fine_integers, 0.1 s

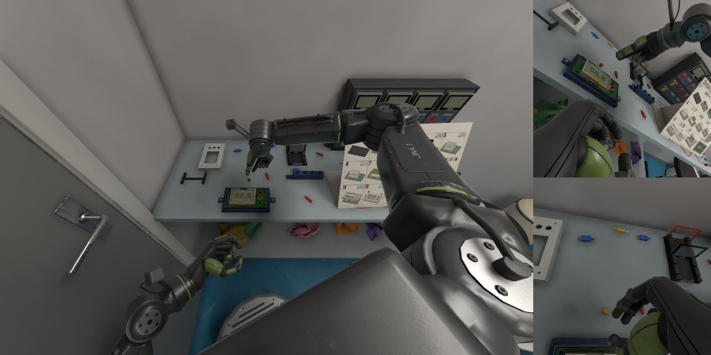R 539 -173 99, 0 41 -91, 65 -69 -31, 19, tips 15 29 124, 24 63 126, 6 63 126, -10 41 66, -21 39 60. L 258 -45 116, -27 -94 -19, -94 22 25, 10, tips 17 -29 106, 18 -65 108, 6 -43 74, -10 -40 66, -21 -39 60. Base. Head -25 49. Camera 92 -33 599, 59 -27 -76, -42 -91 0
53884,-17348,9903,-25703,-9483,-2017,1941,1469,2893,12440,2391,6323,12567,617,6345,12582,-1010,4063,6598,-2136,3939,5971,25818,-4511,11621,12717,-13046,7469,978,1728,-2919,10648,1750,-6455,10786,619,-4339,7428,-957,-4040,6591,-2138,-3931,5965,0,0,0,-4358,8636

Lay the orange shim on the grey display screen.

56115,-21703,10118,-25979,-10544,-1777,1383,1569,3193,12340,2391,6023,12467,617,6045,12482,-1016,4097,6558,-2136,3939,5871,25823,-4522,11579,12724,-13049,7462,999,1730,-2897,10658,1720,-6453,10785,614,-4355,7394,-958,-4041,6601,-2151,-3927,5994,-3,0,2,-4338,8631
